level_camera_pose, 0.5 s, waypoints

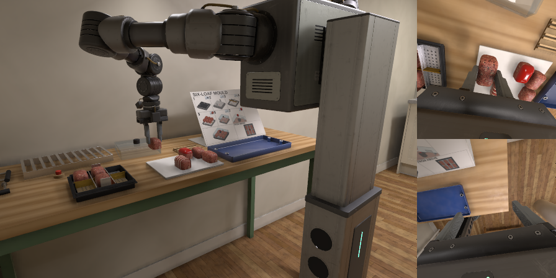R 424 74 1372, 0 100 0, 80 0 60, 110. L -220 249 965, 1 100 0, 84 0 54, 37. Base. Camera 1237, 0 25 97, 100 2 0
R606519593500600500580500560110 L445562491501600500584500554037 B500500500

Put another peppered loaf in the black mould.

R606518593500600500580500560110 L415565461500600500583500555036
